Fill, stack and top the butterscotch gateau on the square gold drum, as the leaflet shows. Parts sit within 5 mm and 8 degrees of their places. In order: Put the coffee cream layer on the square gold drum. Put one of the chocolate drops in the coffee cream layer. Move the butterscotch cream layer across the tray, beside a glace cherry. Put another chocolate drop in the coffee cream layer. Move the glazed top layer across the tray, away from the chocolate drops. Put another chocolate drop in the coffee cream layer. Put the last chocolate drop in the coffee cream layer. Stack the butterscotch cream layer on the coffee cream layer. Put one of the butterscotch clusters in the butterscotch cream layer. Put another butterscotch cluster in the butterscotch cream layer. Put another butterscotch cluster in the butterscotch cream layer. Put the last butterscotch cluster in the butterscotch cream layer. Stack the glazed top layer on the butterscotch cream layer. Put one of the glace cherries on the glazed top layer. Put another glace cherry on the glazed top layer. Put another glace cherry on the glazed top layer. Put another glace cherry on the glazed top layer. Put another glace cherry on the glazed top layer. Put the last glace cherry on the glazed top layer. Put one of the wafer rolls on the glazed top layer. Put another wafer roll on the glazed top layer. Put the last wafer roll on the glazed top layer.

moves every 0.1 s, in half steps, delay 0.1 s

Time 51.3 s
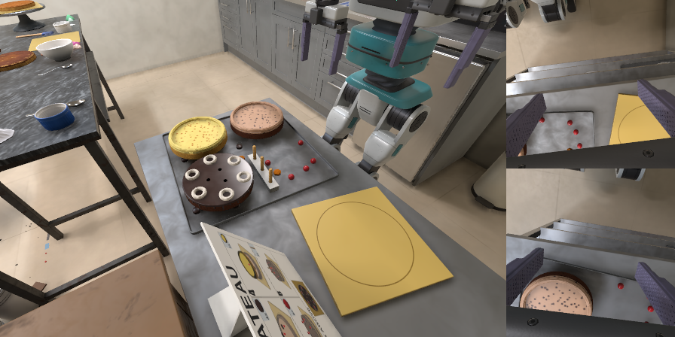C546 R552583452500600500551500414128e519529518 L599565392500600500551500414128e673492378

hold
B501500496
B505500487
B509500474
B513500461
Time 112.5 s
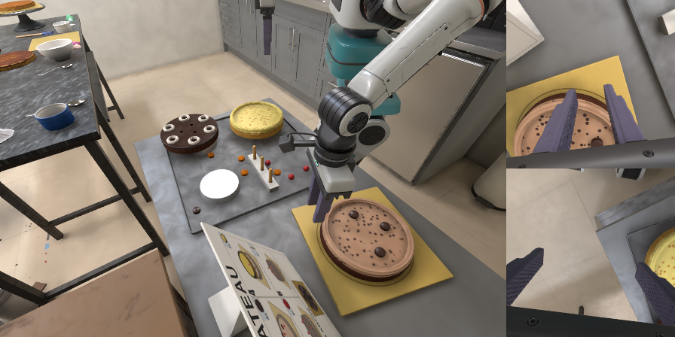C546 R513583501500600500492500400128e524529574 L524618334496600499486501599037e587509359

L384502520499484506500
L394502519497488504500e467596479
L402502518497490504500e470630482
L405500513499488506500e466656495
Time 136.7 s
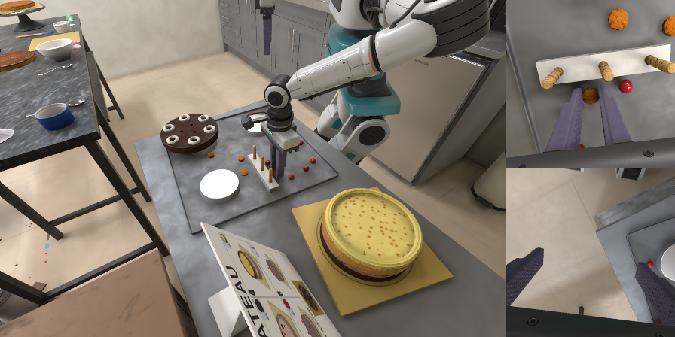C546 R513583501500600500492500400128e524529574 L515632378499600500457500590021e576527355

L500498500
L500488500
L500474500
L500452500
L500436500
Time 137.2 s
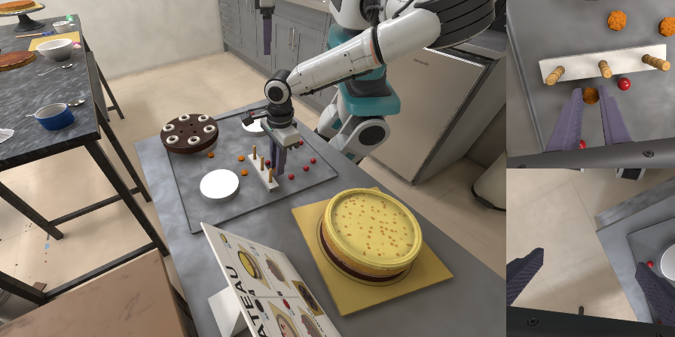C546 R513583501500600500492500400128e524529574 L515626378499600500457500590021e576520356

L500428500
L502432502
L500448500
L500466498
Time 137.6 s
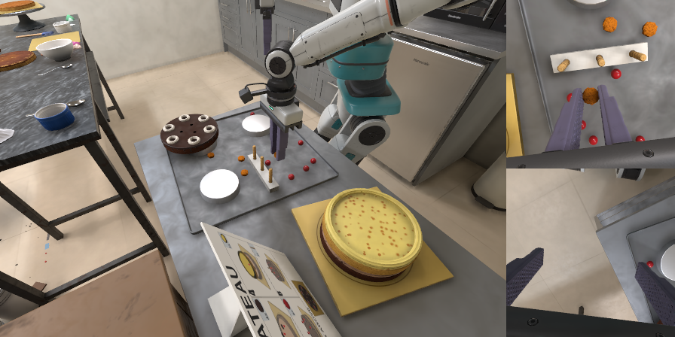C546 R513583502500600500492500400128e524529574 L515612378499600500457500590021e579509359

L500484500
L500496500
hold
hold
L510500487500502500500
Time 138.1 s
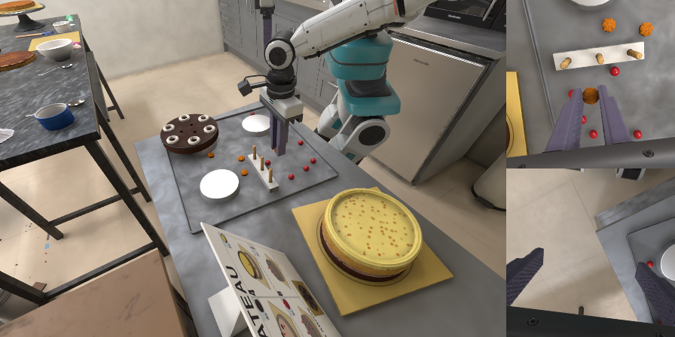C546 R513583501500600500492500400128e524529574 L515610378499600500457500590021e580508359

L524500473500506500500
L545498454500512500500
L562496432500516500500
L575494418500518500500
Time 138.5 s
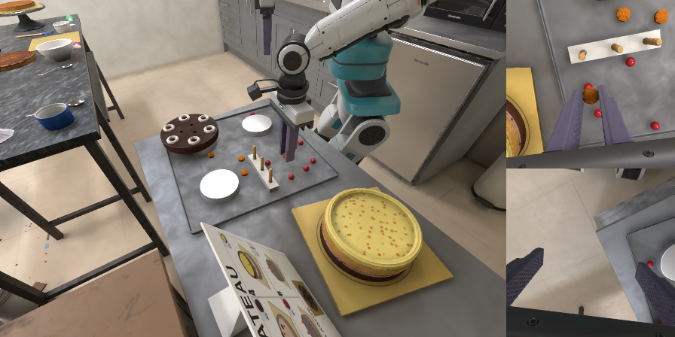C546 R513583501500600500492500400128e524529574 L524610368499600501465499594021e588502362

L579496412500520498500
L582496411498522498500
L584496409498522498500
L584496409498522498500
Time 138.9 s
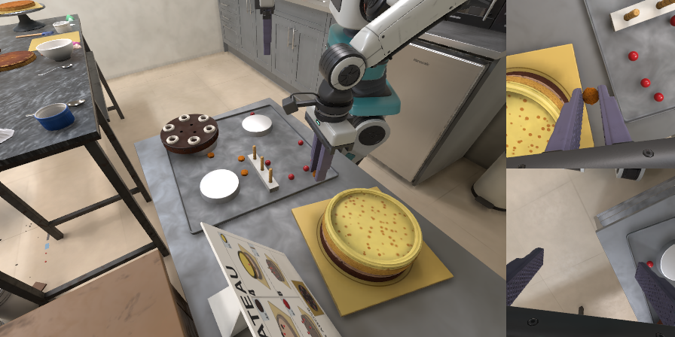C546 R513583501500600500492500400128e524529574 L542609348499600501480499598021e601497365

L584496411498522498500
L582496411500522500500
L582496411500522500500
L577496416498522498500
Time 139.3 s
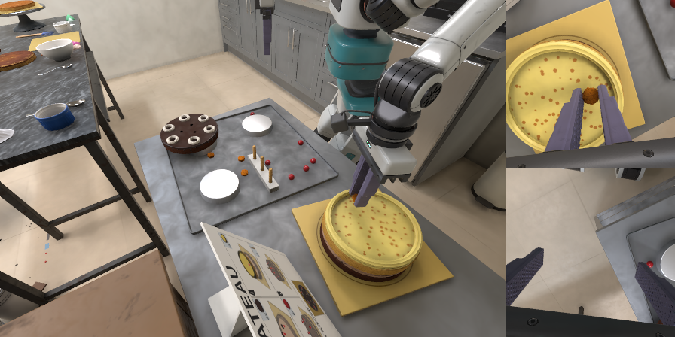C546 R513583501500600500492500400128e524529574 L561608328499600501497499600021e611500367

L569496425498518498500
L550498445498514498500
L529500466498510500500
L512500486
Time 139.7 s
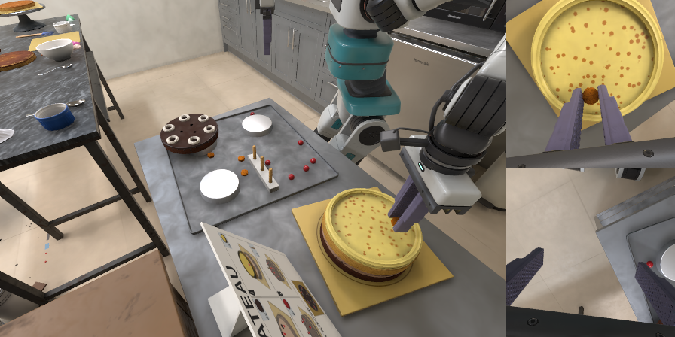C546 R513583501500600500492500400128e524529574 L572607315500600501508499600021e615504366

hold
hold
hold
L500510500
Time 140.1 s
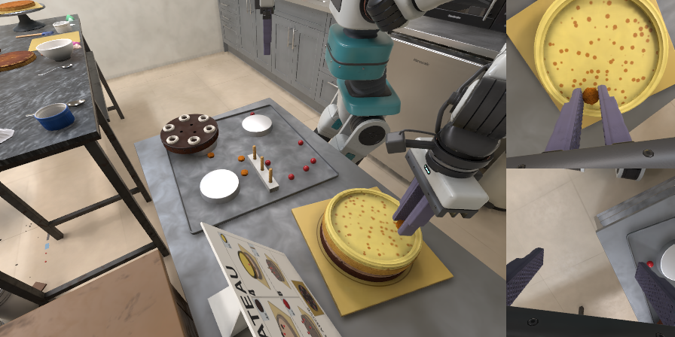C546 R513583501500600500492500400128e524529574 L573607315500600500508500600021e615504366

L500520500
L500526500
L498524500
L500520500
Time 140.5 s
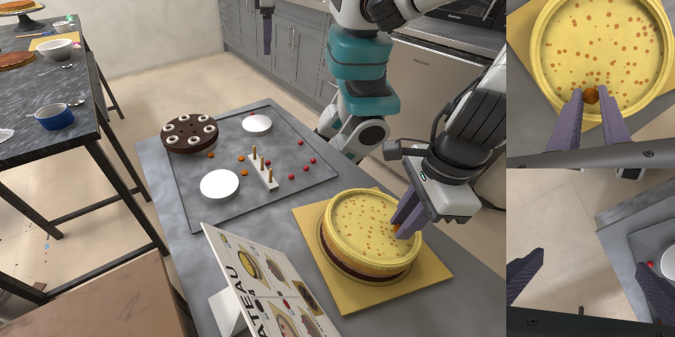C546 R513583501500600500492500400128e524529574 L573612315500600500508500600021e613506365

L500516500500500500515
L500510500500500500513
hold
hold
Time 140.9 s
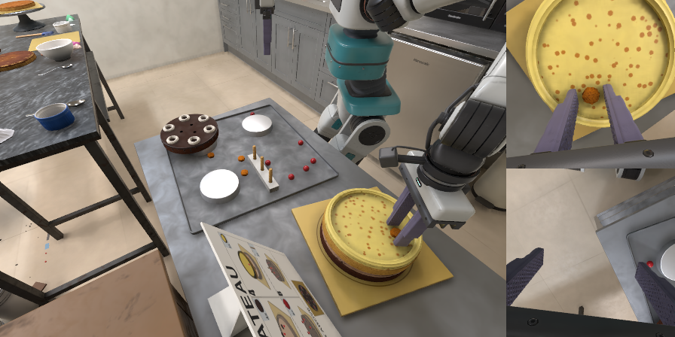C546 R513583501500600500492500400128e524529574 L573614315500600500508500600034e613507364

hold
hold
L500482500
L493468505500498500504
L466468525500496500500e499486506
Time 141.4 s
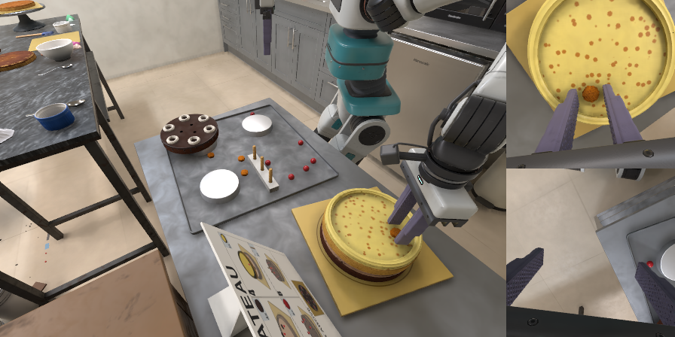C546 R513583501500600500492500400128e524529574 L572611315500600500508500600034e614505365

L434476549502492500500
L414488564500490500500
L405498573500488500500
L402504577502488500500
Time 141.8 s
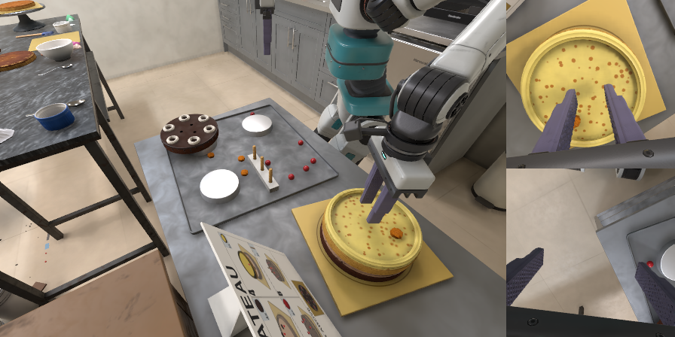C546 R513583501500600500492500400128e524529574 L554608329500600500500500600038e608501365

L400506577502488500500
L400504577500488500500
L400504577500488500500
L400504577500488502500e447540476
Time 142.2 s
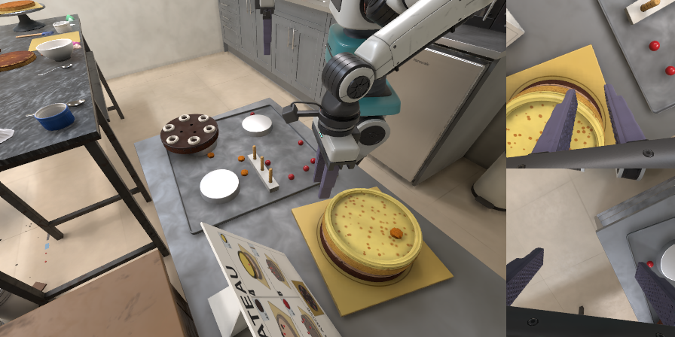C546 R513583501500600500492500400128e524529574 L532609346501600500491500600038e595504361

L400504577502488502500e445556474
L400502575502488502500
L405504571500490502500
L421504559500492502500
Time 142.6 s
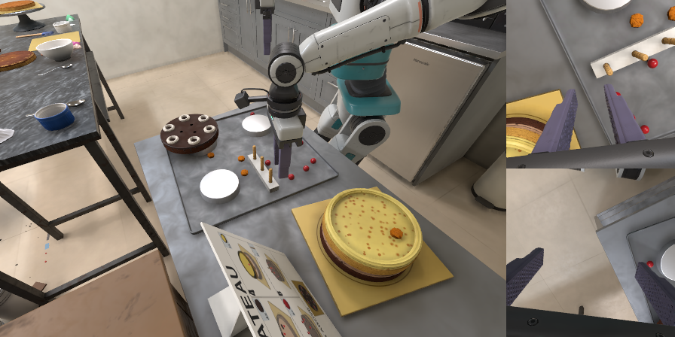C546 R513583501500600500492500400128e524529574 L510609363500600501483500599038e582520355

L439502544500492502500
L448500535500492502500e457654506
L448504535500492502500
L437520545500494502500
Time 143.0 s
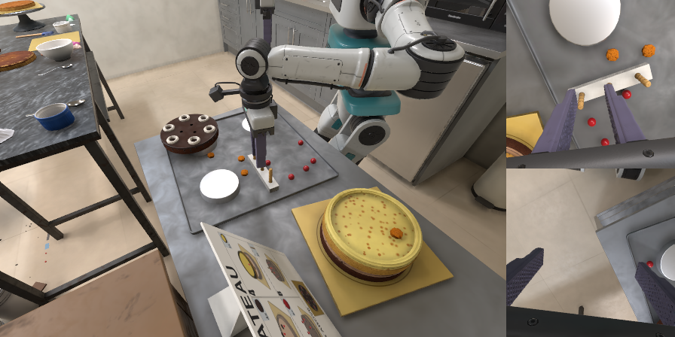C546 R513583501500600500492500400128e524529574 L498610372500600501476499597038e572551356

L434540551500494500500
L454544536
L482538514
L498522502
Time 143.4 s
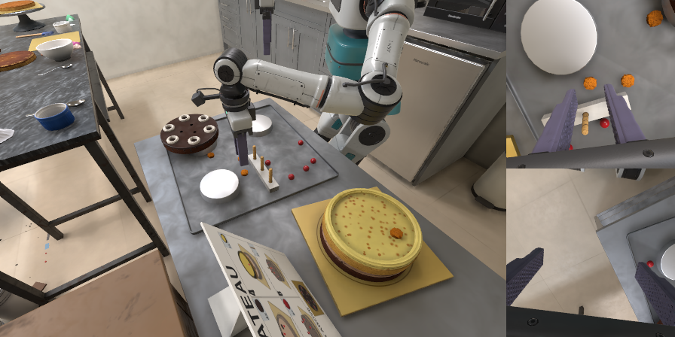C546 R513583501500600500492500400128e524529574 L489619379500600501473499596038e561564363

L500508500500500502500
hold
hold
L502508498
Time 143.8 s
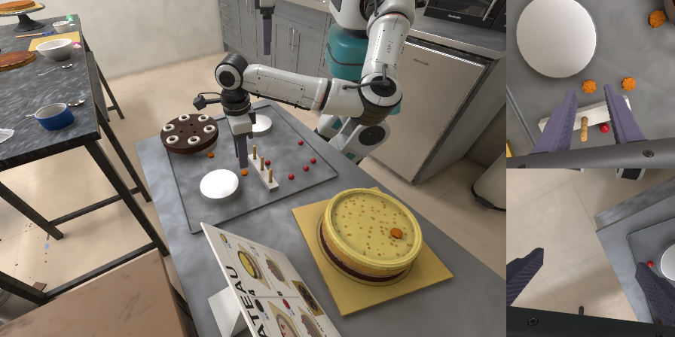C546 R513583501500600500492500400128e524529574 L489620379500600501473499596038e561564363

L502520498
L504532499
L504538499
L502536498
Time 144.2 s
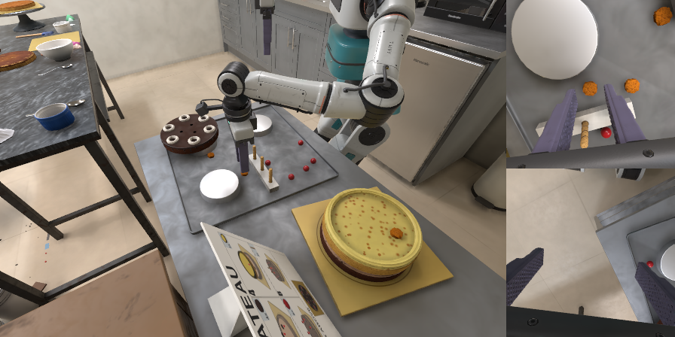C546 R513583501500600500492500400128e524529574 L489627379500600501473499596038e563565363

L502530498
L502524500
L500518500
L500510500
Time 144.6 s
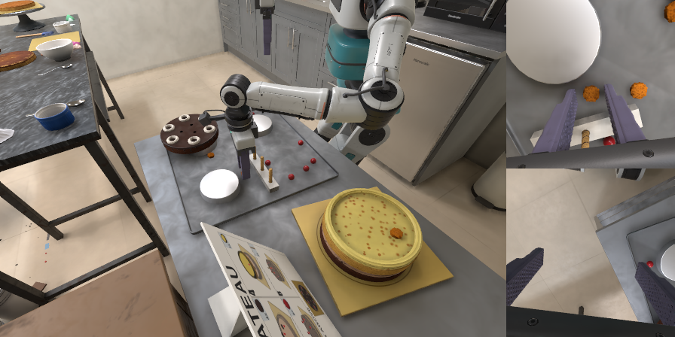C546 R513583501500600500492500400128e524529574 L490632379500600501473499596038e564567364

hold
hold
L500500500498500500479
hold
hold
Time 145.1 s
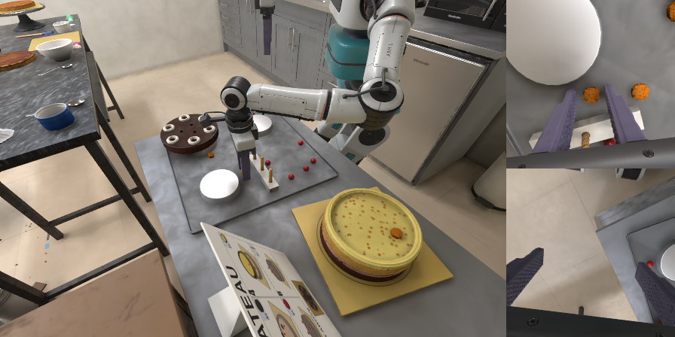C546 R513583501500600500492500400128e524529574 L490633379500600500473500596038e563567364

hold
hold
hold
hold
L500500500502500500495
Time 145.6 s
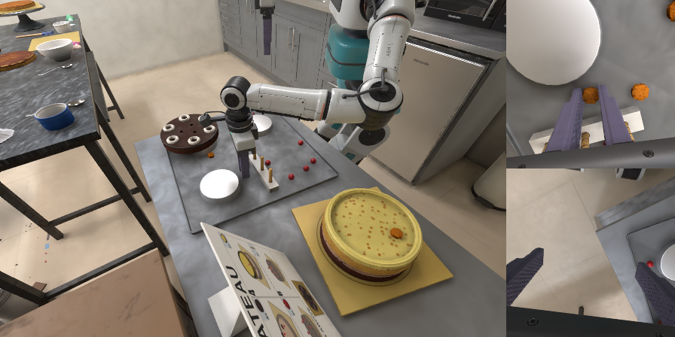C546 R513583501500600500492500400128e524529574 L490633379500600500473500596021e563567364

hold
hold
hold
L498488500
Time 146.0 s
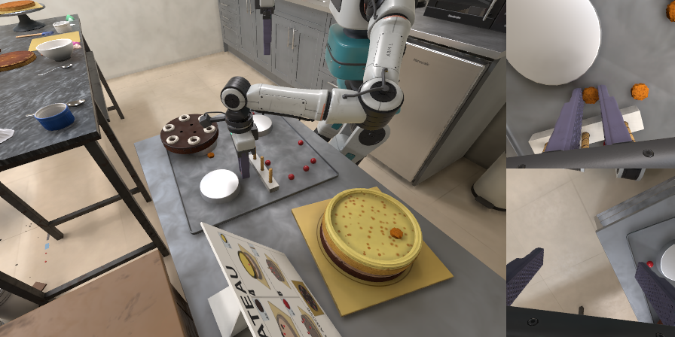C546 R513583501500600500492500400128e524529574 L490632379500600501474499596021e564567364

L500472500
L500450500
L500434500
L500428500
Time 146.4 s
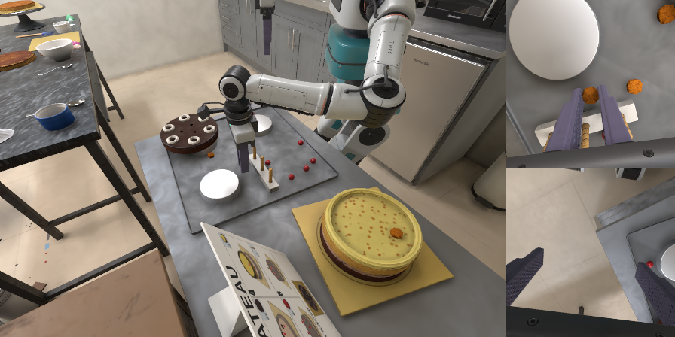C546 R513583501500600500492500400128e524529574 L490622379499600501473499596021e563563362

L502432500
L500448500
L500466500
L500486500
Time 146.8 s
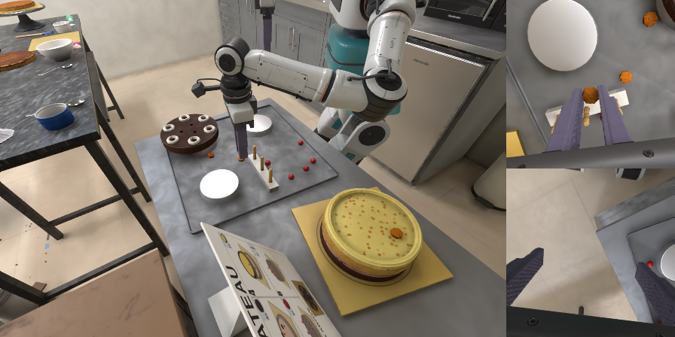C546 R513583501500600500492500400128e524529574 L490610379500600501473499596021e561560362

L500496500
hold
hold
L510500489498498500500
L524500475498496500500
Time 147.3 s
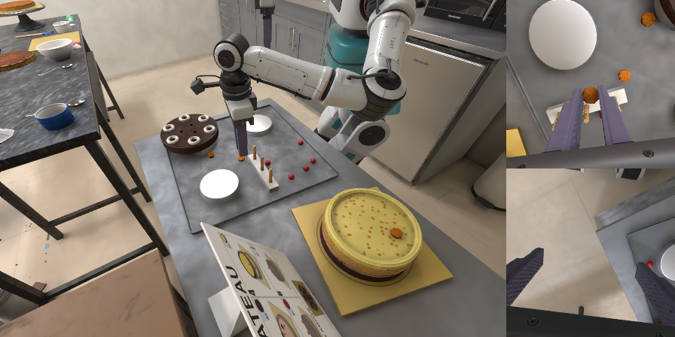C546 R513583501500600500492500400128e524529574 L491610378500600500473500596021e562559361

L543500454500494500500
L561498438502492500500
L564496436502492500500
L559494442500492500500e554338490
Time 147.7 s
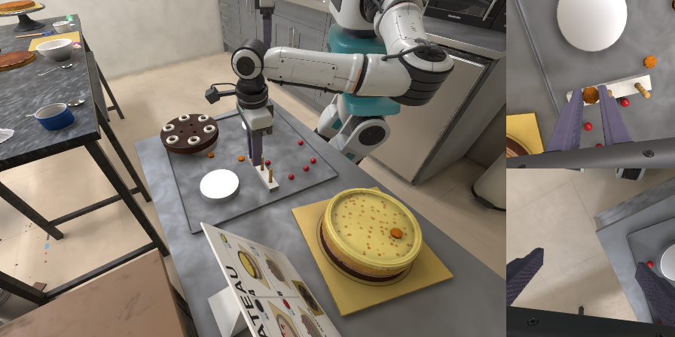C546 R513583501500600500492500400128e524529574 L502610366500600500468500595021e577538354

L559494440500490500500e543364508
L569496425500488500500e548390517
L581496415500488500500e548418519
L583496413500486500500
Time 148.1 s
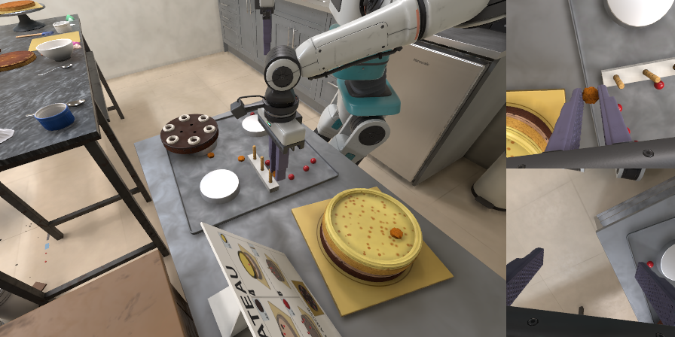C546 R513583501500600500492500400128e524529574 L518609350499600500460500592021e587513357

L583496415500486498500
L583498417500488498500
L581498415498488498500
L583496415498488498500
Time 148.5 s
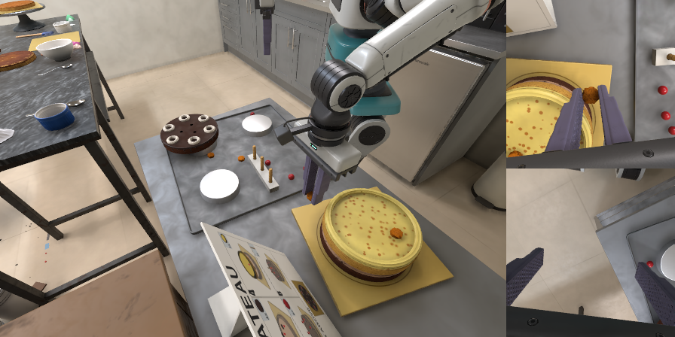C546 R513583501500600500492500400128e524529574 L536608331499600500451499587021e596506360

L581496417498488500500
L574498424498490500500
L564498434500492498500
L545498454500494498500
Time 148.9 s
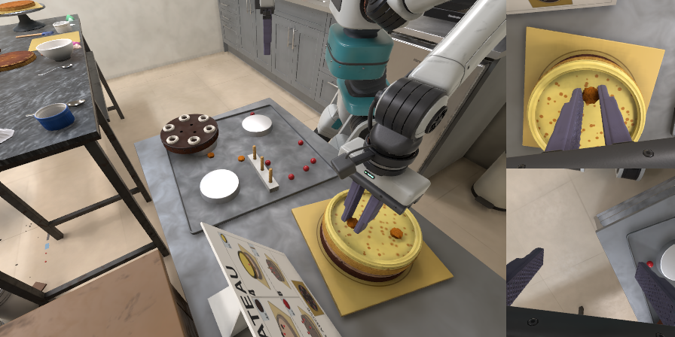C546 R513583501500600500492500400128e524529574 L552607314499600500444499583021e601506361

L526500473498496498500
L510500489498498500500
L502500498
hold
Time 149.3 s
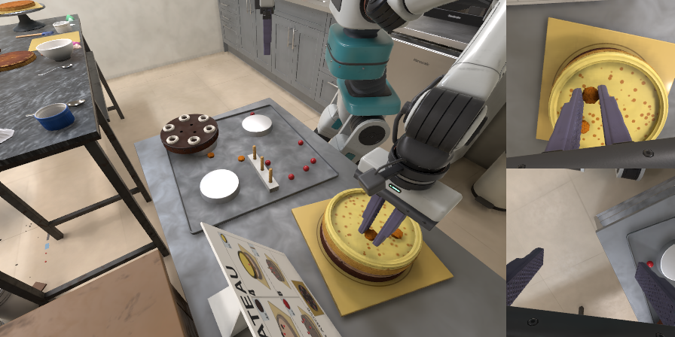C546 R513583501500600500492500400128e524529574 L556607310499600500442500582021e601507361

hold
L500510500
L500520500
L500526500
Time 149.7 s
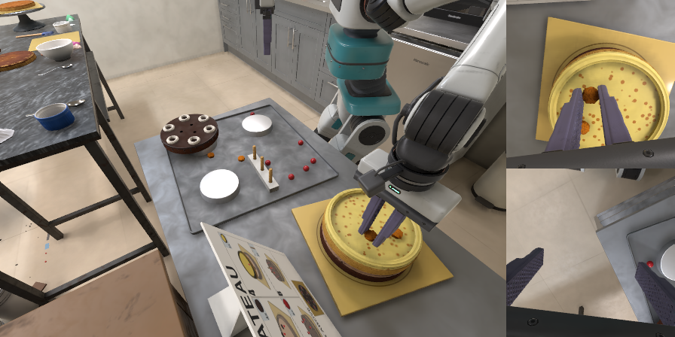C546 R513583501500600500492500400128e524529574 L556610310500600500442500582021e601508360

L500524500
L500522502
L500518502500500498515
L500508500500500498513
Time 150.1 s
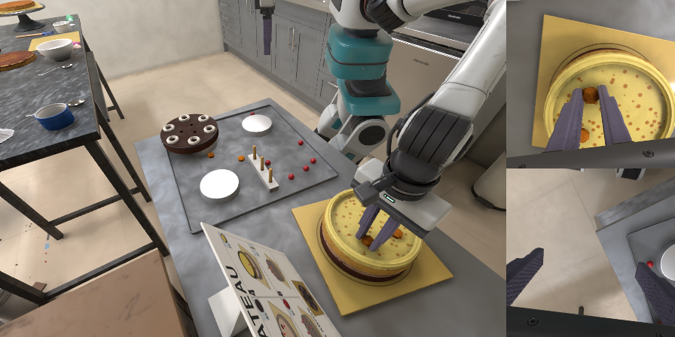C546 R513583501500600500492500400128e524529574 L556615311500600500442500582021e599510359

hold
L500500498
hold
hold
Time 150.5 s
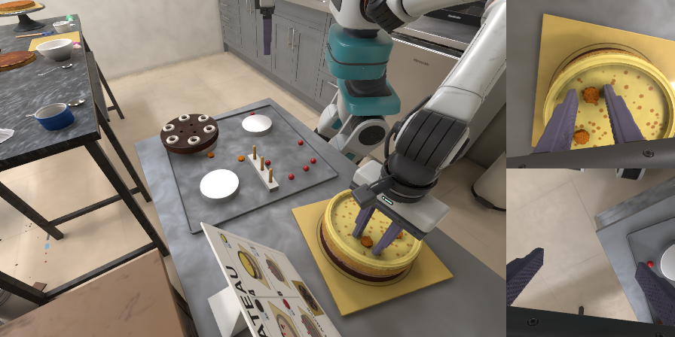C546 R513583501500600500492500400128e524529574 L556615310501600500442500582034e599510359

hold
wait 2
L500482502
L495466507500500500504
L473466536500504500500
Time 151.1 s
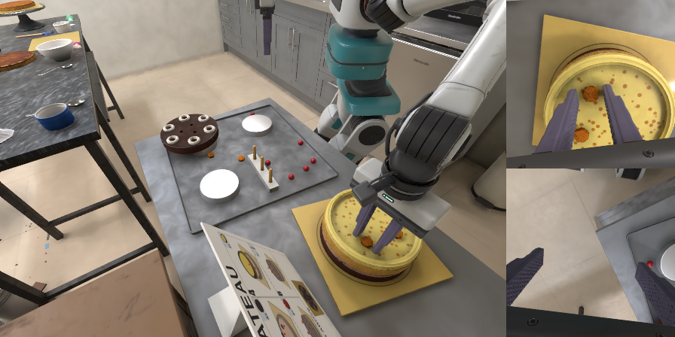C546 R513583501500600500492500400128e524529574 L555611311500600500442500582034e600508360

L444478569500508500500e501482508
L427490586500510500500e491486505
L422498596502510500500
L419502599502512500500
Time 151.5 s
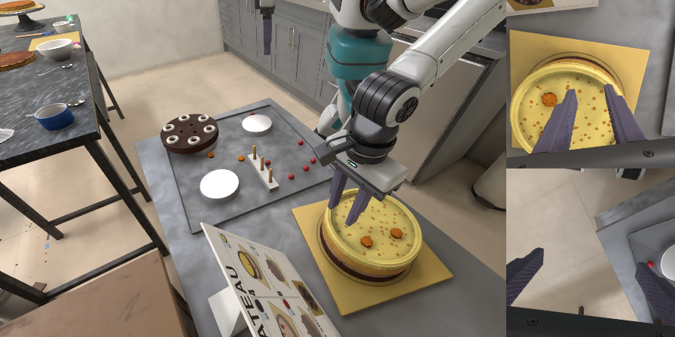C546 R513583501500600500492500400128e524529574 L541608329500600500448500585038e598504361

L417504601502512500500
L419504599502512502500
L419504599502512502500
L417504599502512500500
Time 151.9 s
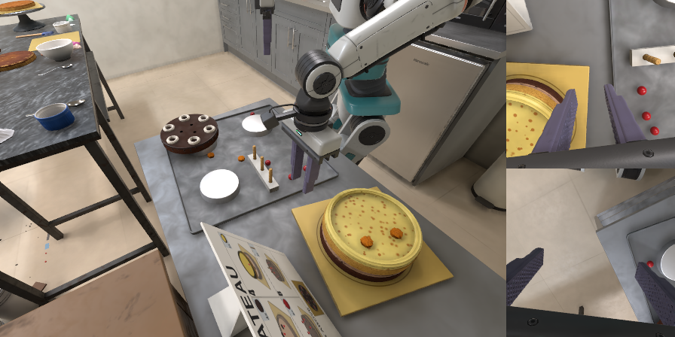C546 R513583501500600500492500400128e524529574 L522609352500600500457500590038e589508359

L420504595500512500500
L436502578500508502500
L454502556502506502500
L461502547502506502500e473600488
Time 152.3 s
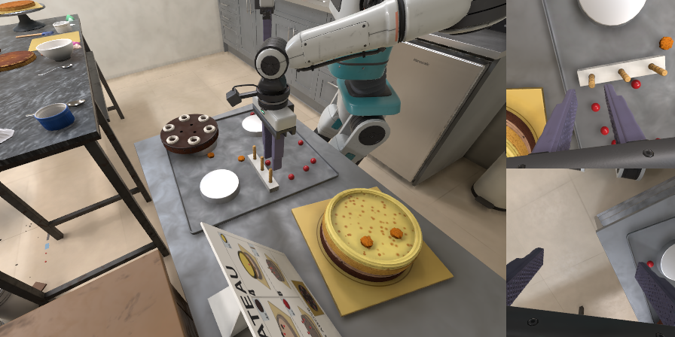C546 R513583501500600500492500400128e524529574 L508609369500600500463500593038e579523355

L461502543502506502500
L457502548502506502500e456662514
L449504559500506500500
L442504568500508500500
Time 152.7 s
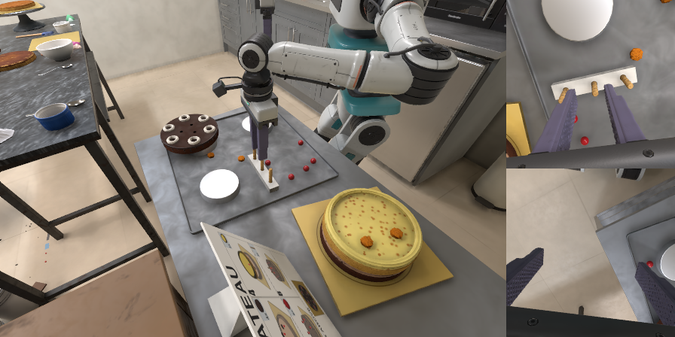C546 R513583501500600500492500400128e524529574 L499610380500600501467499594038e570555358

L439516574498510500500e421552541
L441536574498510500500e430534540
L458544551500506502500
L483544522
